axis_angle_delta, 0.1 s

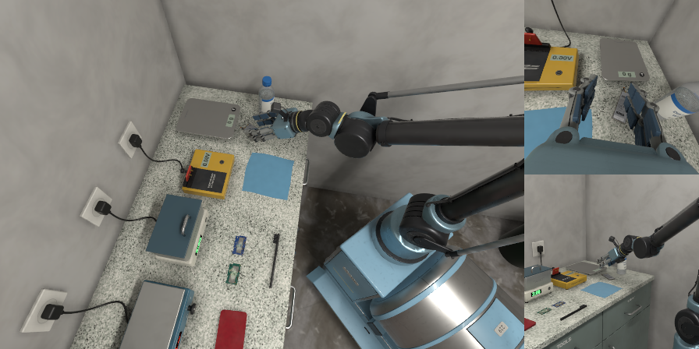R 812 275 105, 70 43 -57, 52 -85 -2, 60. Camera 333 595 843, 38 -28 -88, -57 -82 1

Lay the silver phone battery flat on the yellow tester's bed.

position: 1.6 -3.4 -1.6; rotation: -0.04 -0.26 -0.97 3.6
